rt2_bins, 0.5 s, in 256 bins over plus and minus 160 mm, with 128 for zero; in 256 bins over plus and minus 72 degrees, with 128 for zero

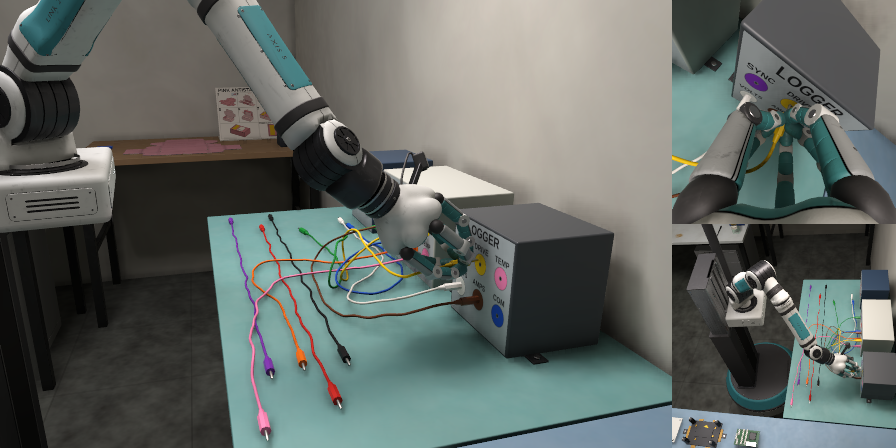R 634 -388 119, 77 -7 -64, -28 -93 -24, 5, tips 0 -9 142, 11 -3 145, 5 7 142, -5 12 145, -13 -7 145. Base. Camera 217 -1003 393, 33 90 -29, 94 -35 -1

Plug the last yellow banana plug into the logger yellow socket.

0 132 125 123 128 128 128 245 128 127 129 128 128 128 128 128 128 127 127 128 128 128 128 128 128 128
